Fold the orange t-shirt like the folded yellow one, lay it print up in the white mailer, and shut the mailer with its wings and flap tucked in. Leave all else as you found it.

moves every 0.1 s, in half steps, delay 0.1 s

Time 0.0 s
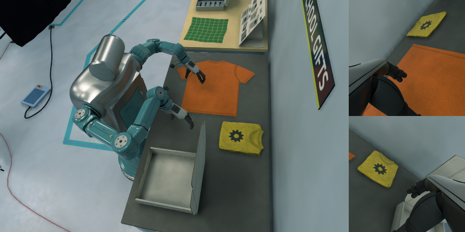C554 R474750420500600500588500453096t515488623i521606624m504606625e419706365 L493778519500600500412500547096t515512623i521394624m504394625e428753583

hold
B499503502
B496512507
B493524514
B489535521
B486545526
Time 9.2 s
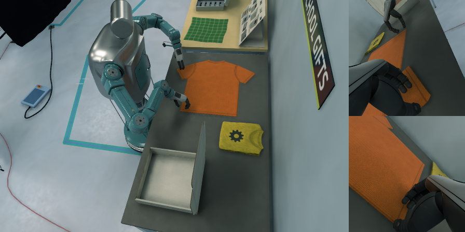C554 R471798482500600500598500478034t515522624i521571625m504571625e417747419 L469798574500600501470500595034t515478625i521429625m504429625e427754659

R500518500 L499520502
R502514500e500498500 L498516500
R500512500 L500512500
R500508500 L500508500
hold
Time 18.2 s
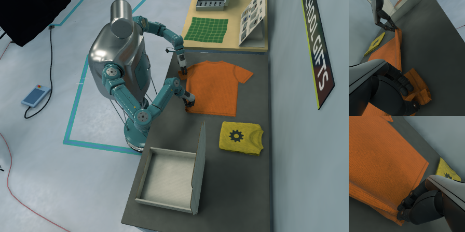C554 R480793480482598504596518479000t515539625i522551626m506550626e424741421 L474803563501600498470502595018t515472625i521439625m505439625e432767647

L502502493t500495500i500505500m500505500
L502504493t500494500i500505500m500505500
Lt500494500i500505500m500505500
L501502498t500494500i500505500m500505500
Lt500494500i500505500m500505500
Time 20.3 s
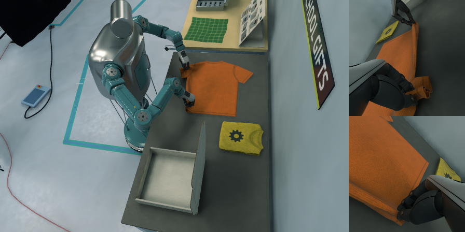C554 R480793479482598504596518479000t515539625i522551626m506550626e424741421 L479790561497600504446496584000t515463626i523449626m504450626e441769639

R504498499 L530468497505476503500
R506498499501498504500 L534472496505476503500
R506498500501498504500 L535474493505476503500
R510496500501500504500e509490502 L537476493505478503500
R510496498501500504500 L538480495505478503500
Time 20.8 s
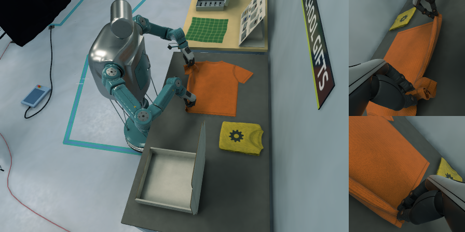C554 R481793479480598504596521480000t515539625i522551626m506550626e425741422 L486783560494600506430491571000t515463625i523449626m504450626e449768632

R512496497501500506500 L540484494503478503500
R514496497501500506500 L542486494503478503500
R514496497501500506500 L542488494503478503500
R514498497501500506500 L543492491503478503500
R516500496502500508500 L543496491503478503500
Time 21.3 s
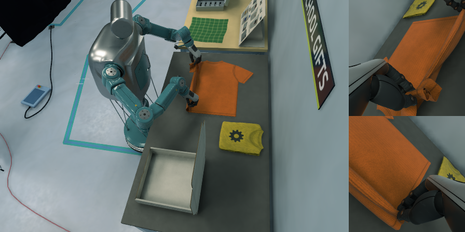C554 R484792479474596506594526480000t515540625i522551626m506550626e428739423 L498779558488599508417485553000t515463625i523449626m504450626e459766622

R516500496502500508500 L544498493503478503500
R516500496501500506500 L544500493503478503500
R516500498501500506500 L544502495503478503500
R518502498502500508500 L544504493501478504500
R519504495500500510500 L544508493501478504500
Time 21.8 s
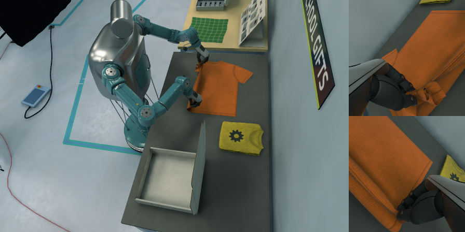C554 R488792478469595507593532480000t515540625i522551626m506550626e430738425 L508778556482598508409481537000t514463625i523450626m504450626e463763615

R519504495500500510500 L542514494501476504500
R517506496502500508500 L540516494501476504500
R517508496502500508500 L540518494501476504500
R517510496502500510500 L539520492501476504500
R517510496502500510500 L535526493501476504500
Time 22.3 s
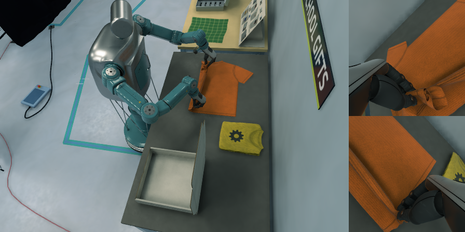C554 R493793477461591508589540481000t515540625i522551626m506550626e434738429 L519782554476597504404476516000t514463625i523450626m504450626e467761608

R516512498502500510500 L533528494501476504500
R514512497502500510500 L528530495499474504500
R512514497502500510500 L526532496499474504500
R510514498502500510500 L522534497499474504500
R508516498502500510500 L516536498500474506500
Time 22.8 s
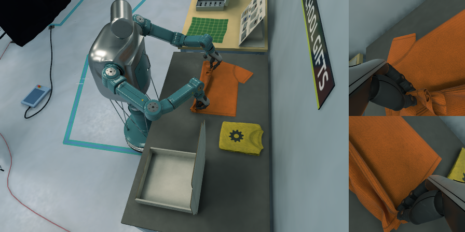C554 R496796476452587511585549482000t515540625i522551626m506550626e438739434 L528790552471596498405471493000t514463625i523450626m504450626e469760600

R506516499500500508500 L512536499499476504500
R504514499500500508500 L510532500499480502500
R504510499501500506500 L504526501500484502500
R502508500501500504500 L502518500500488502500
L500510500
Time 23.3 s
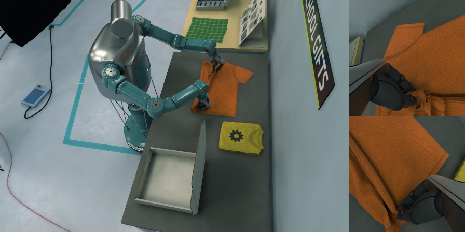C554 R498799476445583512581556483000t515540625i522551626m506550626e441740438 L531798552468594491409467474000t514463625i523450626m504450626e468761595

R500502500500500502500 L500504500500498500500
L500502500500498500500
L500500500
hold
R504498499
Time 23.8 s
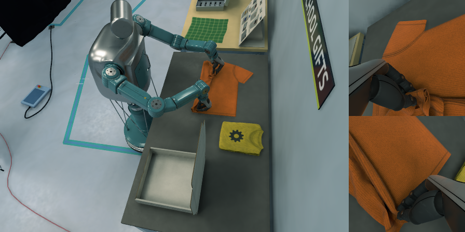C554 R498800476444582512580557483000t515540625i522551626m506550626e441740439 L531800552468594490410466471000t514463625i523450626m504450626e468761595

R508496498
R514494497 L498500500
R517494496 L496500501
R519494495
R521494495 L496500501
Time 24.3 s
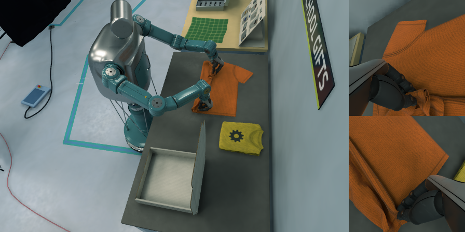C554 R500799475444582512580557483000t515540625i522551626m506550626e442739441 L530800552468594490410466471000t514463625i523450626m504450626e468761595

R523494494 L496500501
R523498494500500498500 L497502503
R521500495499500496500 L494502501
R521502493499500494500 L494500501
R519504495499500494500 L496500501
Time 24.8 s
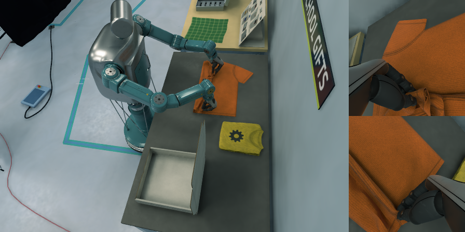C554 R507798473445583512581556483000t515540625i522551626m506550626e446738446 L529800552468594490410466471000t514463625i523450626m504450626e467762596

R517506496499500494500 L497502503
R514506497
R510504498 L498500500
R506502499500500498500
hold
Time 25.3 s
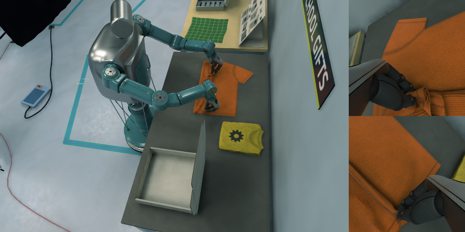C554 R510799472448584511583554482000t515540625i522551626m506550626e447738448 L528800553468594490410466471000t514463625i523450626m504450626e467762596

hold
hold
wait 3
L504498501500496500500
L511496501500492500500
L516494500500488500500
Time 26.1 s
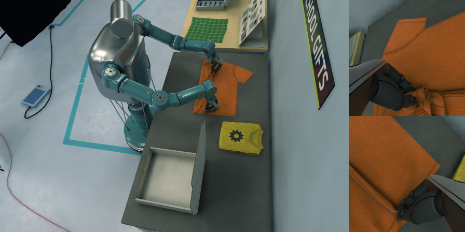C554 R511800472448585511583553482000t515540625i522551626m506550626e447738448 L529800553468594490411466470000t514463625i523450626m504450626e467762596

L518494500500486500500e513478495
L521496501500482500500e518474498
L524496504500480500500
L525500502500480500500
L523500501500478498500
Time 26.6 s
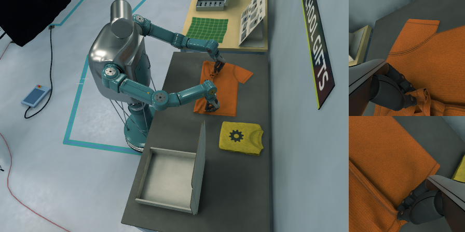C554 R511800472448585511583553482000t515540625i522551626m506550626e447738448 L535799553469594485417466456000t514463625i523450626m504450626e471756593

R500500500 L519504501500480498500
L515506501500482500500
L513506501500486500500
L508504500500490498500
hold
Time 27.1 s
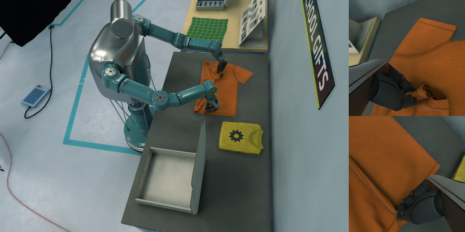C554 R511800472448585511583553482000t515540625i522551626m506550626e447738448 L539800553472594480425466444000t514463625i523450626m504450626e472754589

hold
hold
hold
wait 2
R498494500 L496490501502502500500
R496488501500500498500 L492480500
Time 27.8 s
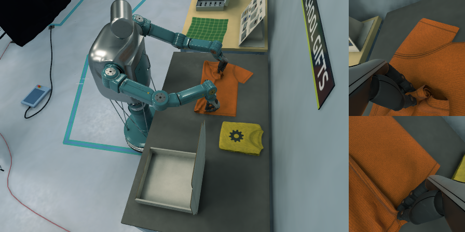C554 R511800472448585511583553482000t515540625i522551626m506550626e447738448 L539800553473594479425466443000t513463625i523450626m504450626e472754589

R494484501499500496500e493488481 L487468499503504497500
R490480502499500496500 L484462500503506495500e501498522
R488478503499500494500 L480460501503506495500e503494530
R484478504499500494500 L476460502503506495500e505496528
R484480504499500496500 L473462500505508495500
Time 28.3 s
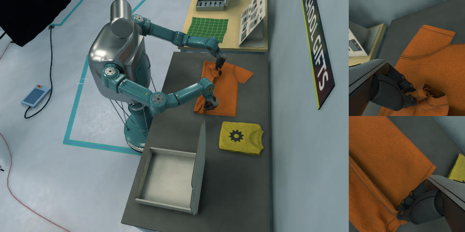C554 R508795473452587510585549482000t515540625i522551626m506550626e445736443 L535790553476596483422471445000t514463625i523450626m504450626e473754594

R483480504499500496500 L471466501505508495500
R479478505498500492500 L469468501503506497500
R474478504498500490500 L467470502503506497500
R472480505500500492500 L466470502503506495500
R473482507500500492500 L464472503503506495500e504490532
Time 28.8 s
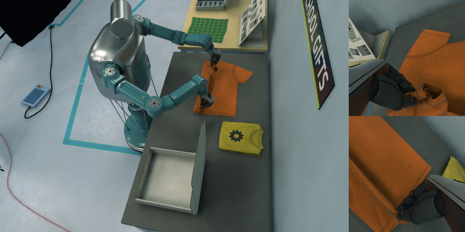C554 R503789474458590509588543481000t515540625i522551626m506550626e440734435 L527782554480597488417477450000t514463625i523450626m504450626e472755599

R471484507498500492500 L462476505503506495500e512470549
R468486506498500492500 L460480506503506497500e513462550
R467490506498500492500 L458488506503506497500e509466545
R467494506498500492500 L456494507501508498500e504474540
R467500508499500494500 L456500507501508498500e499484537
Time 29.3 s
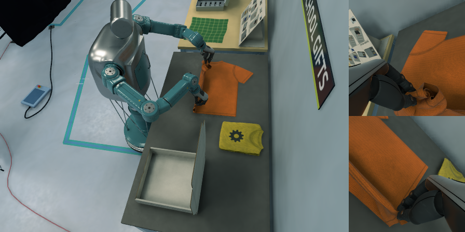C554 R495786476466594507592535480000t515540625i522550626m506549626e435734428 L516777555485599492413483454000t514463625i523450626m504450626e474749610

R469504508 L456504507501506498500e497490530
R468510506500500498500 L458510506501506498500e494496526
R470512505 L463514507500506500500e494500524
R483518504500500502500 L476522504e497498519
R496520501502500508500 L494528501498498507500e499492513
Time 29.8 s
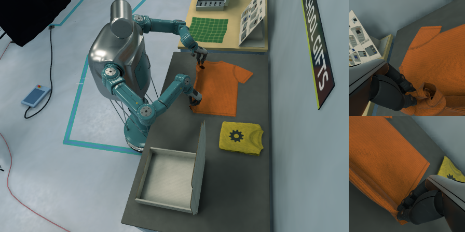C554 R487788478469595507593532480000t515540625i522550626m506549626e430735424 L506779557487599494410485459000t514463625i523450626m504450626e473747618

R514520499502500510500 L516528498496492509500e505486503
R526518496503500512500 L530528497496490509500e507484496
R529516493503500512500 L538528495496488509500e507492488
R531514492502500510500 L538528495496488507500
R530514495502500508500 L536528495496490507500
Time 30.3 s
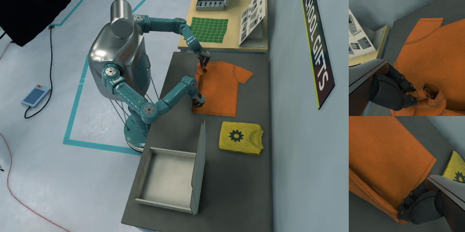C554 R492793477458591509589542481000t515540625i522550626m506549626e434737429 L512787556479597489416476452000t514463625i523450626m504450626e474744617

R530514495502500508500 L538526495495490505500
R529514493502500508500 L538526495495490505500
R531514492502500508500 L536526495495490505500
R531516492502500508500 L536526495497490505500
R532516494500500508500 L534526496497492503500
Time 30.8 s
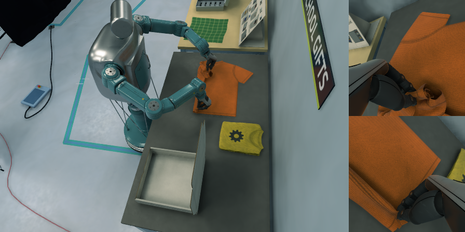C554 R500797475451587511585550482000t515540625i522550626m506549626e440738436 L522794554474595483422469445000t514463625i523450626m504450626e475746611

R532516494500500506500 L532524496497492503500
R528514495501500506500 L526522496
R519512495501500504500 L519516495498496500500
R512508497500500502500 L514512499498498500500
R506504499
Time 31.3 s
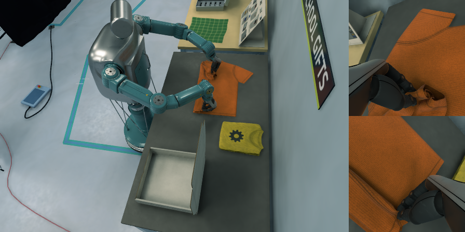C554 R506800474447584511582554482000t515540625i522550626m506549626e444738443 L528799553473594480425466443000t514463625i523450626m504450626e475747606

L502502500
hold
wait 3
R502500500 L502500500501498498500
R506500499500500498500 L504500499503498497500
R510498498 L504500499505498495500
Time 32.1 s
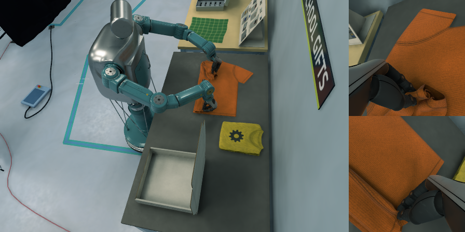C554 R507800473447584512582554482000t515540625i522550626m506549626e445738445 L529800553474594480425467442000t514463625i523450626m504450626e476747605

R510498498499500496500 L506498500506496492500
R508498498 L507498502506496492500
R508500498500500498500 L506500500504498493500
R508500500500500498500 L504500501503498495500
L502500501503498497500
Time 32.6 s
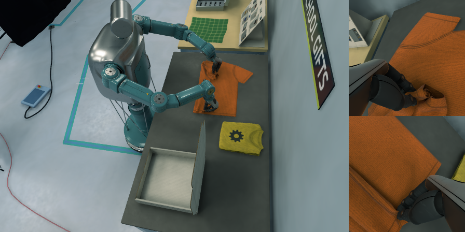C554 R509800473449585511583552482000t515540625i522550626m506549626e446738446 L530800553480597484425475439000t513463625i523450626m504450626e476747604

R502500500
hold
hold
R500498500499500496500t504534482i497479489m499488493 L505500503506496492500m501505497
R500494500498500492500t503522489i498489494m498496496 L508498506513492485500t502491497i498502499m500498499
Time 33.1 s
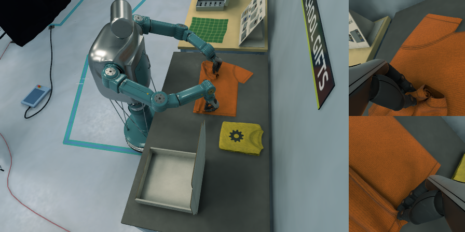C554 R510800473449586511584552482000t515540625i522550626m506549626e446738446 L531800554481597485425476438000t513463625i523450626m504450626e476747604

R501494498497500488500t501498498i499509500m499511499 L509496510514492482500t502508499i498486501m500488500
R501496498497500486500t501479500i500520501m500524501 L511496512514494482500t502520499i499479500m500478500
R502496500496500484500t501476500i499525500m501521500 L514498513515496484500t501522500i499478500m500482500
R504494499498500482500i500518499m500515500 L514500513513496486500t500515500i499484499m500486499e505492495
R506494499498500482500t500493500i500507499e488496478 L514500515508498492500t500505499m500492499
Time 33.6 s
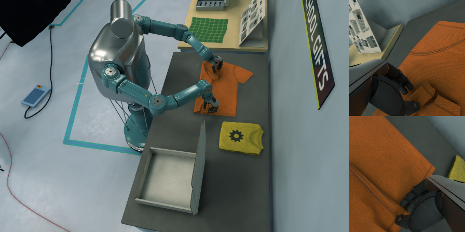C554 R510799473459591508589542481029t515525625i521569626m504569626e443738441 L534799557496600496427495432033t515478625i522431626m504430626e476747602

R506494499496500483500t500499500 L515500517t500501500
R508492500496500483500 L515500517i500499500m500498500
R508492498498500482500 L516500517
R508490498498500482500 L516498517
R508486498496500483500 L516498517
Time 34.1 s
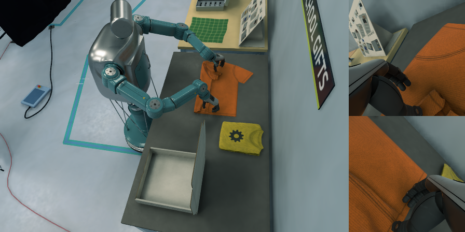C554 R513797472475597505595526480043t515518624i521576625m504576625e439738436 L538799561500600500427500431046t515484625i521423625m504423625e477745603

R508482500496500483500 L518496516
R510478498496500483500 L519490518
R510472498496500483500 L518480516500506500500
R510468498498500484500 L518470516500516500500
R510468498499500486500 L517458510500522500500
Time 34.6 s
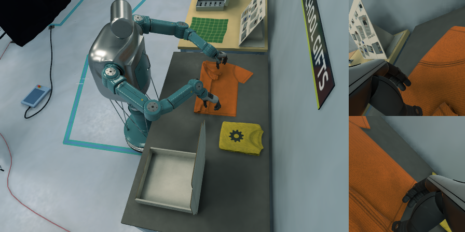C554 R516791471493600501597507479043t515518624i521576625m504576625e436737431 L544796566500600500425500434046t515484625i521422625m504422625e477742606

R508468498497500488500 L516448504500526500500
R508470498498500492500 L512440499500528500500
R510472498 L510436498500528500500
R508476498e506482500 L508440498500524500500
R506480499 L508452498500520500500
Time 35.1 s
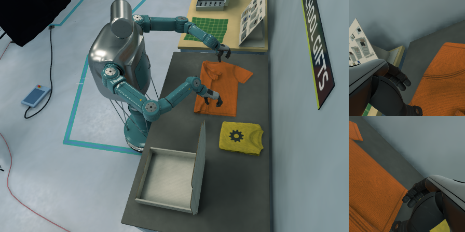C554 R519783471500600500598500479043t515518624i521576625m504576625e437734430 L547781567500600500411500454046t515484625i521423625m504422625e478735613

R502490500 L504472499
L502490500
hold
hold
B501500499
B509502489
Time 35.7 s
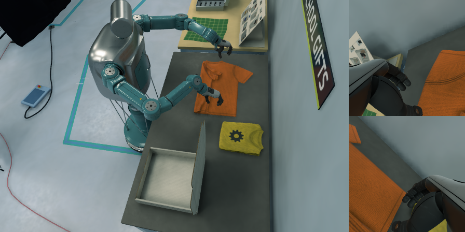C554 R519781471500600500598500479043t515518624i521576625m504576625e437733430 L548776567500600500408500460046t515484625i521423625m504422625e478734613

B523504473
B534506460
B534506459
B524504471
B510501489
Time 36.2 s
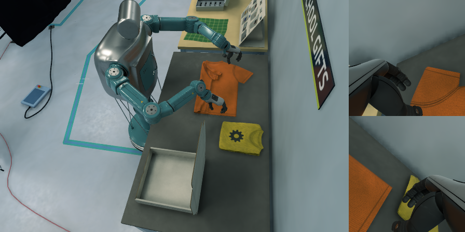C554 R524782455500600500595500469043t515518624i521576625m504576625e438733424 L563777547500600500405500469046t515484625i521423625m504422625e498734601

hold
hold
hold
hold
hold
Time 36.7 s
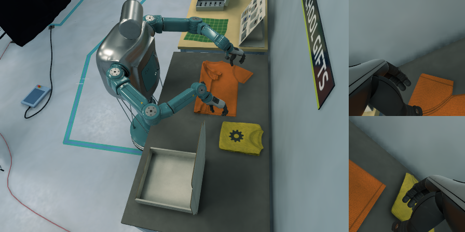C554 R524781452500600500594500467043t515518624i521576625m504576625e438733422 L565776544500600500404500471046t515484625i521423625m504422625e501734599

hold
R509504510t500502500i500498500m500498500 L510504506500504500500t500497500i500503500m500503500
R520508522500498500500t500505500m500499500 L521510511500510500500t500495499i500502500m500501500
R531514534500496500500t500502500m500498500 L531518519500516500500t500498500m500501500
R538516538500494500500t500503500i500498500 L538522521500520500500t500497500i500502500m500501500
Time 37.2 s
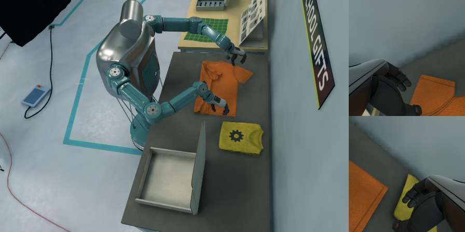C554 R528783456500600500595500468038t515521624i521574625m504574625e441734426 L569778546500600500402500478041t515480624i521424625m504424625e501734600

R541518539500494500500t500499500i500499500 L540524521500524500500t500493499i500505499m500502500
R540518537500494500500 L541524517500526500500t500499500i500501500m501500500
R538520530500492498500 L538526511500526498500t500503500m500501500
R536522520500492498500 L534530506500526498500
R535528510500494500500 L534536498500526500500
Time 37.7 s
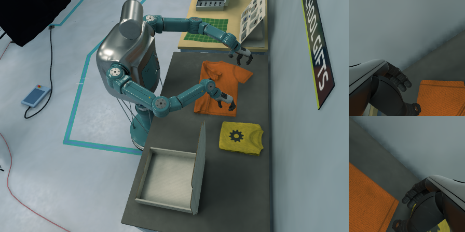C554 R538787464500600500597500474038t515521624i521573625m504573625e448736435 L578784550500600501400500499038t515479624i521426625m504425625e501735601

R536532503500496500500 L534542489500524500500t500501500
R531530499500496498500 L526540481498522500500
R524526496500496498500 L519536479500518498500
R516518498 L512526481500514498500
R510514500 L504518484500510500500
